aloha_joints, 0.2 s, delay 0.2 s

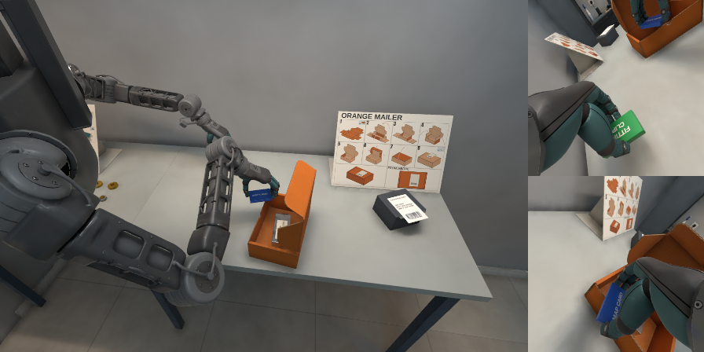R joints 34 21 -57 108 5 -98 72, 503 -57 972, -1 0 -100, 96 -29 -1, 69, tips 14 6 124, 21 90 125, 4 91 125, -12 91 122. L joints 14 65 -35 116 61 -47 -2, 466 265 951, 1 0 -100, -78 63 0, 39, tips 15 -13 125, 21 -68 125, 4 -67 125, -12 -67 122. Torso joints 464. Base. Camera 256 -651 1607, 31 69 -66, 90 -43 -2
[0.241, 1.135, -0.605, 2.020, 1.057, -0.824, -0.029, 0.41, 0.015, -0.013, 0.125, 0.021, -0.068, 0.125, 0.004, -0.067, 0.125, -0.012, -0.067, 0.122, 0.593, 0.360, -0.996, 1.879, 0.081, -1.712, 1.261, 0.72, 0.014, 0.006, 0.124, 0.021, 0.090, 0.125, 0.004, 0.091, 0.125, -0.012, 0.091, 0.122, 0.464, 0.000, 0.000, 0.000]

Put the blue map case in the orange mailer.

[0.241, 1.137, -0.603, 2.022, 1.059, -0.825, -0.028, 0.25, 0.015, -0.032, 0.123, 0.020, -0.060, 0.123, 0.004, -0.060, 0.122, -0.012, -0.065, 0.121, 0.599, 0.339, -0.966, 1.806, 0.043, -1.780, 1.378, 0.57, 0.014, 0.023, 0.123, 0.021, 0.080, 0.125, 0.004, 0.087, 0.125, -0.012, 0.089, 0.122, 0.463, 0.000, 0.000, 0.000]
